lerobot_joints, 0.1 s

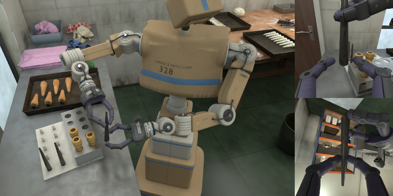R joints 65 61 -40 114 -57 -1 -7, 499 -217 272, 59 66 -46, -77 63 -10, 7, tips 0 -12 146, 0 12 146. L joints 48 -8 -56 69 -14 -9 129, 502 -217 185, 45 -89 -7, -89 -46 5, 38, tips 0 28 146, 0 -26 146. Torso joints 494. Base. Camera 1025 70 863, -75 -19 -63, -24 97 0
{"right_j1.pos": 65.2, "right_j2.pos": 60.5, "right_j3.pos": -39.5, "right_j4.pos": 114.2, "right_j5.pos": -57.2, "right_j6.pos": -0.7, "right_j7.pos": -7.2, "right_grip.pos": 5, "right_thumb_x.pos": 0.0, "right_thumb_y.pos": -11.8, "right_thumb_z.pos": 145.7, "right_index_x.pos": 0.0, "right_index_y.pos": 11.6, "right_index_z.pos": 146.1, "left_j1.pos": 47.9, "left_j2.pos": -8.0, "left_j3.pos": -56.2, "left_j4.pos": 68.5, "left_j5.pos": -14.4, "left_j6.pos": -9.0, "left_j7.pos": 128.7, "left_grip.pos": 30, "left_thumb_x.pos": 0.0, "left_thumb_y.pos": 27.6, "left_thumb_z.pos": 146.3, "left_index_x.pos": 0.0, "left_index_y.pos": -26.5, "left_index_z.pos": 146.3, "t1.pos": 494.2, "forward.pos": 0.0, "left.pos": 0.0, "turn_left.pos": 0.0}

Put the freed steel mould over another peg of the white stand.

{"right_j1.pos": 66.5, "right_j2.pos": 62.4, "right_j3.pos": -38.5, "right_j4.pos": 114.4, "right_j5.pos": -58.5, "right_j6.pos": -1.2, "right_j7.pos": -5.3, "right_grip.pos": 0, "right_thumb_x.pos": 0.0, "right_thumb_y.pos": -6.1, "right_thumb_z.pos": 143.5, "right_index_x.pos": 0.0, "right_index_y.pos": 3.0, "right_index_z.pos": 142.3, "left_j1.pos": 46.7, "left_j2.pos": -5.9, "left_j3.pos": -55.9, "left_j4.pos": 72.3, "left_j5.pos": -14.9, "left_j6.pos": -10.4, "left_j7.pos": 129.0, "left_grip.pos": 29, "left_thumb_x.pos": 0.0, "left_thumb_y.pos": 26.6, "left_thumb_z.pos": 146.3, "left_index_x.pos": 0.0, "left_index_y.pos": -26.9, "left_index_z.pos": 146.2, "t1.pos": 494.2, "forward.pos": 0.1, "left.pos": 0.0, "turn_left.pos": 0.0}
